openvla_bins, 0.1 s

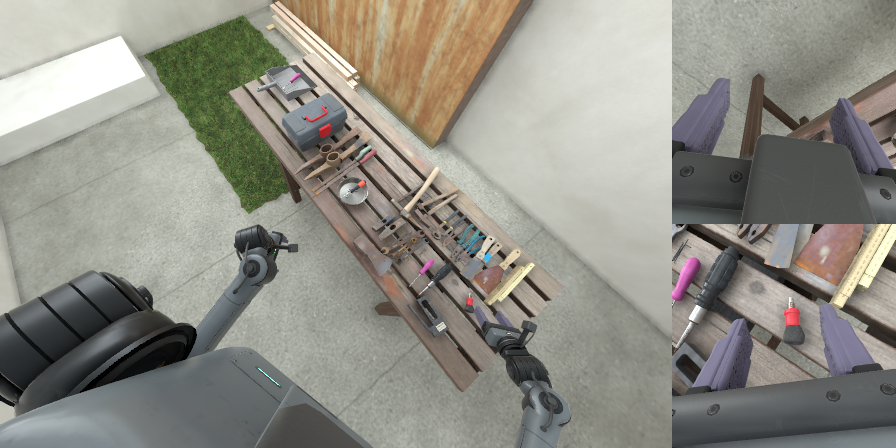R 532 313 787, 15 -37 92, 98 20 -8, 62. L -198 107 783, 9 31 95, 25 -93 28, 94. Base. Camera 1708, 0 -36 -93

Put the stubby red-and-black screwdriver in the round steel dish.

128 130 135 128 128 128 168 128 130 134 128 128 128 255 128 128 128
